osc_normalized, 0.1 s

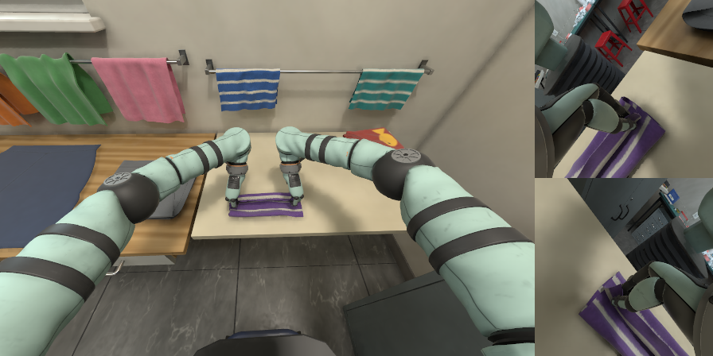R 550 -117 766, 9 1 -100, -99 -14 -9, 0, tips 14 32 105, 16 44 105, 5 42 106. L 549 81 766, 9 -2 -100, 98 -15 9, 0, tips 12 -30 106, 15 -40 105, 6 -41 106. Base. Head -3 34. Camera 206 -5 1270, 66 -4 -75, -5 -100 1

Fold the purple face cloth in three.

[0.008, -0.005, 0.000, -0.001, -0.008, 0.000, 0.21, -0.002, -0.048, -0.001, -0.003, 0.029, 0.000, 0.000, 0.045, 0.000, 0.008, -0.005, 0.000, 0.000, 0.000, 0.000, 0.23, -0.006, 0.050, 0.000, -0.002, -0.028, -0.012, -0.002, -0.031, -0.006, 0.000, 0.000, 0.000, 0.000, 0.000]
